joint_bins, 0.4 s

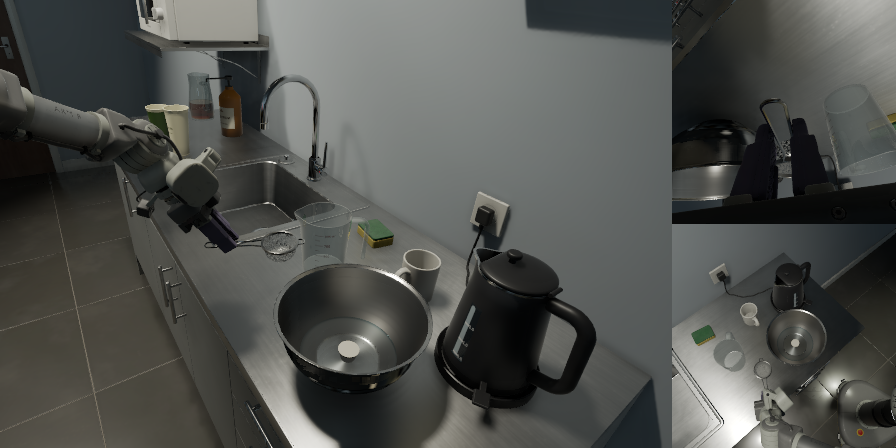R joints -34 68 -45 70 9 47 84, 675 0 155, 18 -54 -82, 96 26 4, 17. Torso joints 297. Camera 82 -282 566, 86 11 -49, 17 -98 6

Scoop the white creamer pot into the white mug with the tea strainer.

183 77 162 145 166 154 87 0 128
